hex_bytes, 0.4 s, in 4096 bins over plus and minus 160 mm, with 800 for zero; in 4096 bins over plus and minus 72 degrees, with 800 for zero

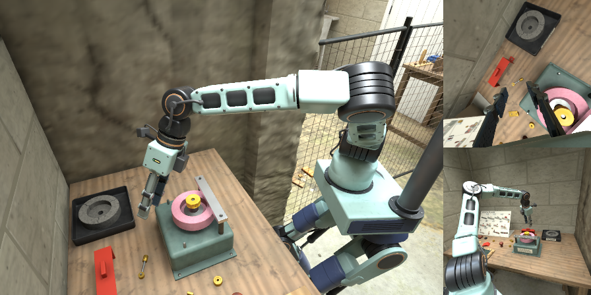R -179 509 473, -34 92 -17, 25 27 93, 50. Base. Camera 1527, 0 58 82, 100 0 0

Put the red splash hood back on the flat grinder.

A3B468A828A49594EEA29800800800
